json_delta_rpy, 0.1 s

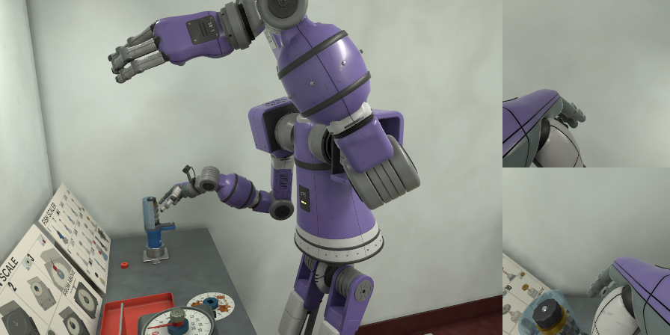R 367 -446 195, 78 -10 -62, -15 -99 -3, 54, tips 15 0 125, 15 94 126, 6 45 70, -10 40 64. L 507 246 677, 32 -86 -40, -93 -36 3, 96, tips 15 12 123, 21 -106 124, 4 -106 125, -13 -107 122. Base. Camera 629 865 648, -42 -88 -24, -90 43 -1

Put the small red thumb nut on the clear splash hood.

{"right": {"position": {"x": -14.6, "y": 12.6, "z": -3.5}, "rotation": {"roll": -0.5, "pitch": 2.4, "yaw": -2.0}}}
